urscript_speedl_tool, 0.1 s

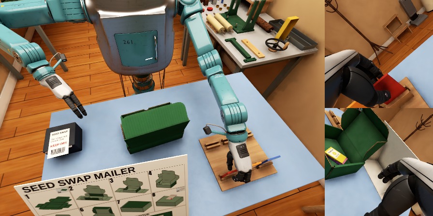R -327 485 342, 15 98 -15, 68 -21 -70, 91, tips 15 -6 124, 21 99 125, 4 100 126. L 256 589 128, 6 98 -20, -28 21 94, 19, tips 15 -30 124, 21 -65 125, 4 -64 125. Base. Camera 667, 0 82 57, 100 0 0

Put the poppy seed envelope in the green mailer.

speedl(in_tool([0.000, 0.000, 0.000, 0.00, 0.00, 0.00]), a=5) # right
rq_move(13) # right
set_thumb([0.000, 0.000, 0.000]) # right
set_index([0.000, 0.000, 0.000]) # right
set_middle([0.000, 0.000, 0.000]) # right
speedl(in_tool([0.000, 0.000, 0.000, 0.00, 0.00, 0.00]), a=5) # left
rq_move(224) # left
set_thumb([0.000, 0.000, 0.000]) # left
set_index([0.000, 0.019, 0.002]) # left
set_middle([0.000, 0.000, 0.000]) # left
set_base([0.000, 0.000, 0.00])
